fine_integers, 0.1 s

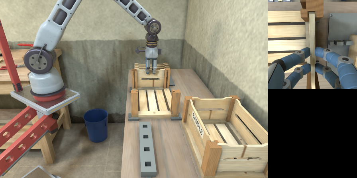R 709 -378 122, 4 4 -100, 82 57 5, 3, tips 18 -9 146, 18 10 146, -18 10 146, -18 -9 146. Base. Camera -168 -869 522, 73 51 -46, 57 -82 -1
70890,-37816,12219,14507,27638,796,289,1817,-900,14602,1842,989,14595,-1842,956,14611,-1842,-913,14609,0,0,0

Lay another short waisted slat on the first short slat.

70875,-37826,12136,14510,27636,791,478,1817,-1009,14611,1842,1090,14596,-1842,1060,14613,-1842,-1026,14612,-8,14,-2
